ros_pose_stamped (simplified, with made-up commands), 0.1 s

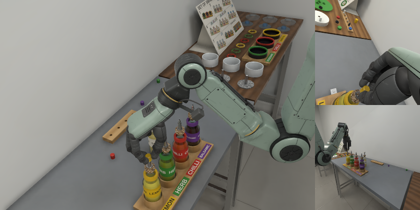R 402 306 217, 0 0 -100, 60 80 0, 6, tips 19 43 148, 31 69 150, 8 69 149, -13 51 67. Base. Camera -27 702 810, 56 -58 -59, -75 -66 -6
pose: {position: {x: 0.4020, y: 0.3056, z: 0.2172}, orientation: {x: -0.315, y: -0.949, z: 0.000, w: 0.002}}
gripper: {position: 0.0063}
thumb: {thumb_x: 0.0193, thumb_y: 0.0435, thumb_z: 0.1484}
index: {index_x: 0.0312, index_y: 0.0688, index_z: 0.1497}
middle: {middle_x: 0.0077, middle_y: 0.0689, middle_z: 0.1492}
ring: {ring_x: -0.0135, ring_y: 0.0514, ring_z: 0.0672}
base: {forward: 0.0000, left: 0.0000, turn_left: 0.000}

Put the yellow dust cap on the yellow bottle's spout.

pose: {position: {x: 0.4020, y: 0.3059, z: 0.2144}, orientation: {x: -0.315, y: -0.949, z: 0.000, w: 0.002}}
gripper: {position: 0.0000}
thumb: {thumb_x: 0.0205, thumb_y: 0.0551, thumb_z: 0.1450}
index: {index_x: 0.0296, index_y: 0.0617, index_z: 0.1472}
middle: {middle_x: 0.0076, middle_y: 0.0645, middle_z: 0.1471}
ring: {ring_x: -0.0134, ring_y: 0.0510, ring_z: 0.0675}
base: {forward: -0.0001, left: 0.0000, turn_left: 0.000}
